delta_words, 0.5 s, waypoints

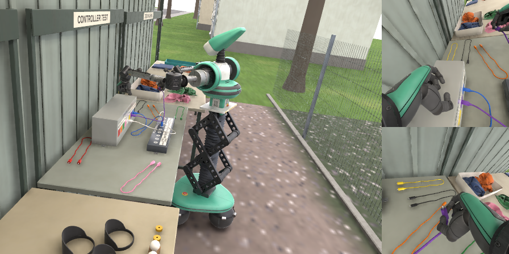R -157 640 2342, -21 96 -19, -66 0 75, 2, tips 23 34 106, 18 57 107, 7 45 63, -10 43 56, -22 42 51. L -346 605 2010, 26 95 16, 55 -1 -84, 14, tips 17 -26 106, 17 -68 108, 6 -43 74, -10 -41 66, -21 -39 60. Base. Camera 1646, 5 36 93, 99 -13 0

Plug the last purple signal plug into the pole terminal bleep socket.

R left 1 up 1 away 1 tipaway 0 close 2t497524483i505479484m500500500r500500500l500500500 L left 1 down 1 near 1 tipaway 0 open 1t500500500i500500500m500500500r500500500l500500500 B500501500
